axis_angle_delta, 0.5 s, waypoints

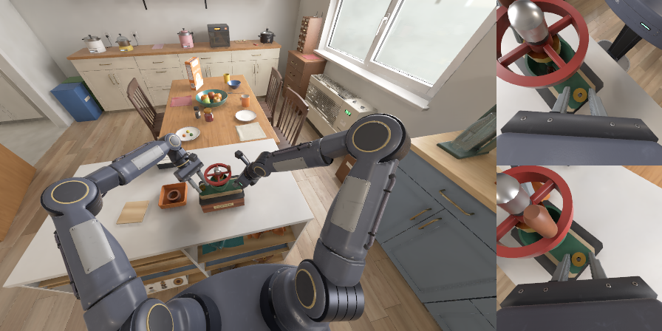R 507 -71 119, 39 39 -83, 71 -71 1, 35. L 511 87 123, -40 -39 -83, -70 71 1, 35. Base. Camera 51 -17 719, 66 -15 -73, -22 -98 0

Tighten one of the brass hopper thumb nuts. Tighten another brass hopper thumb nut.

right position: 0.2 0.1 0.1; rotation: 0.01 0.01 1.00 45.9
left position: -0.1 0.0 0.0; rotation: 0.00 -0.01 1.00 45.6
base: 0.0 0.0 0.0
